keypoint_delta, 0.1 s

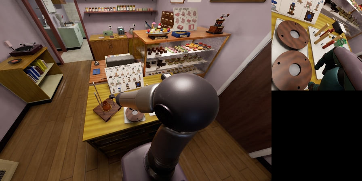R -23 573 415, 8 100 -2, 37 -1 93, 19, tips 15 23 124, 15 70 125, 6 44 74, -10 41 66, -21 39 60. Base. Camera 773, 0 70 72, 100 0 0

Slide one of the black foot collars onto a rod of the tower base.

R568497520484501498502501499t500498500i500502500m500500500r500500500l500500501
